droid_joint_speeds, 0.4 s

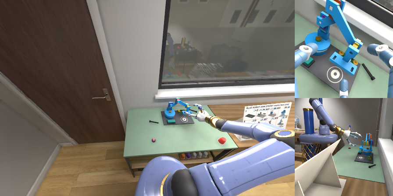R joints 86 52 43 111 74 31 -48, 536 -268 991, 85 29 -44, 25 -96 -14, 97, tips 0 -61 147, 48 28 147, -46 27 147. Torso joints 591. Base. Camera 24 145 1623, 74 -6 -66, -8 -100 0

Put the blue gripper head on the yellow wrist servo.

[-0.86, -0.45, -0.88, -0.47, -0.86, 0.57, 2.69, 0.46, 0.000, 0.026, 0.000, -0.013, -0.007, 0.000, 0.006, -0.003, 0.000, -0.001, 0.000, 0.000, 0.000]
